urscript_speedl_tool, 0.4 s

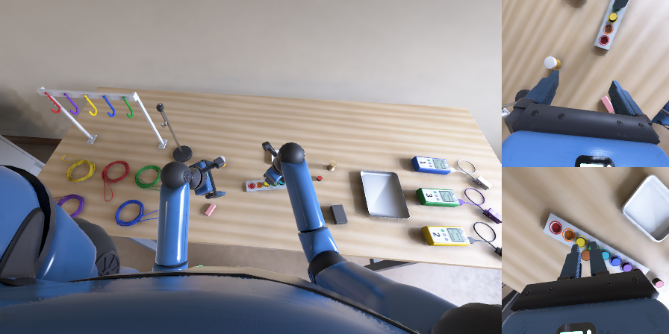R 79 745 400, -17 97 17, 70 0 72, 20. L -120 682 360, 32 86 40, 31 30 -90, 94. Camera 803, 0 85 52, 100 0 0

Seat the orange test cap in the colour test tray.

speedl(in_tool([0.078, -0.078, 0.058, 0.00, 0.00, -0.09]), a=5) # right
rq_move(255) # right
speedl(in_tool([0.000, 0.000, 0.000, 0.00, 0.00, 0.00]), a=5) # left
rq_move(0) # left
